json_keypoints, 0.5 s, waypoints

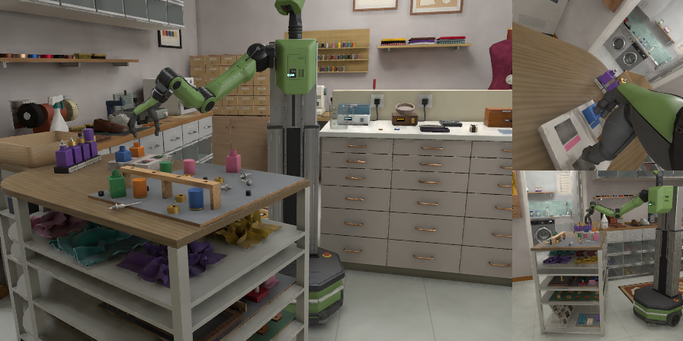R 501 -590 1020, -14 -1 -99, 15 -99 -1, 62, tips 15 8 125, 24 85 126, 7 85 125, -10 40 66. Base. Camera 2114 -143 1260, -97 -2 -24, -2 100 -2
{"arm": {"points": [517.7, -588.6, 1138.4, 495.0, -549.4, 1019.9, 507.0, -630.6, 1019.2], "thumb": [15.2, 8.1, 124.5], "index": [24.0, 85.0, 125.9], "middle": [6.6, 85.3, 125.4], "ring": [-10.0, 40.1, 66.1]}, "base": [0.0, 0.0, 0.000]}

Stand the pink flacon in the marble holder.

{"arm": {"points": [597.3, -420.8, 1155.6, 565.8, -396.9, 1035.0, 622.4, -456.6, 1036.5], "thumb": [15.4, 7.9, 124.5], "index": [24.0, 85.1, 125.9], "middle": [6.6, 85.5, 125.5], "ring": [-10.0, 40.1, 66.2]}}
